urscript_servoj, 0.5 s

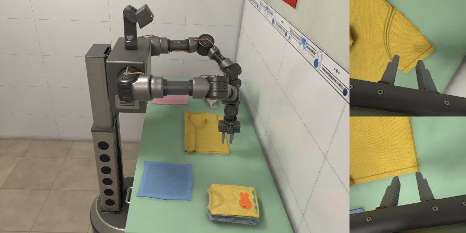R joints 96 7 -125 81 -57 11 -105, 562 -108 858, 0 0 -100, 100 0 0, 32. L joints 93 14 -124 69 -60 15 58, 615 195 859, 0 0 -100, 100 0 0, 34. Torso joints 755. Base. Camera 262 -1444 1838, 1 85 -53, 100 1 3
servoj([1.6704, 0.1169, -2.1811, 1.4081, -0.9908, 0.1919, -1.8278]) # right
rq_move(181) # right
servoj([1.6299, 0.2360, -2.1591, 1.1967, -1.0491, 0.2553, 1.0144]) # left
rq_move(176) # left
set_torso([0.755])
set_base([0.000, 0.000, 0.0000])

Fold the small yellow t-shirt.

servoj([1.5910, 0.0860, -2.2171, 1.2987, -0.9499, 0.1868, -1.8797]) # right
rq_move(190) # right
servoj([1.5272, 0.1221, -2.2261, 0.8956, -1.0019, 0.3560, 0.8965]) # left
rq_move(183) # left
set_base([0.000, 0.000, -0.0002])
